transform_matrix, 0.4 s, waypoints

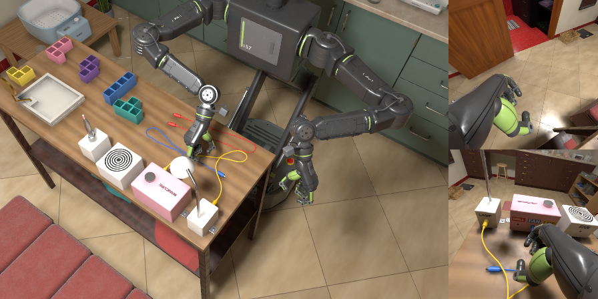R 494 33 79, 14 43 -89, 95 -31 0, 17, tips 17 25 107, 17 69 108, 6 44 74, -10 40 66, -21 39 60. L 498 369 151, 44 -23 -87, -16 -97 17, 21, tips 17 -22 106, 17 -72 107, 7 -43 75, -10 -40 66, -22 -39 59. Base. Camera 1119 494 1277, -48 -29 -83, -55 83 3
right matrix: 0.272 0.952 0.141 0.494 0.848 -0.307 0.433 0.033 0.455 0.001 -0.890 0.079; gripper: 0.017; thumb: 0.017 0.025 0.107; index: 0.017 0.069 0.108; middle: 0.006 0.044 0.074; ring: -0.010 0.040 0.066; little: -0.021 0.039 0.060
left matrix: 0.883 -0.163 0.441 0.498 -0.066 -0.971 -0.228 0.369 0.465 0.172 -0.868 0.151; gripper: 0.021; thumb: 0.017 -0.022 0.106; index: 0.017 -0.072 0.107; middle: 0.007 -0.043 0.075; ring: -0.010 -0.040 0.066; little: -0.022 -0.039 0.059
base: 0.000 0.000 0.000

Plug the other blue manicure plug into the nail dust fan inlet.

right matrix: 0.088 0.995 0.047 0.477 0.884 -0.099 0.457 0.041 0.460 0.001 -0.888 0.067; index: 0.017 0.069 0.107; middle: 0.006 0.043 0.074; ring: -0.010 0.040 0.065
left matrix: 0.883 -0.160 0.442 0.498 -0.060 -0.971 -0.232 0.369 0.466 0.178 -0.867 0.151; thumb: 0.016 -0.020 0.106; index: 0.017 -0.073 0.107; ring: -0.010 -0.040 0.065; little: -0.021 -0.039 0.060
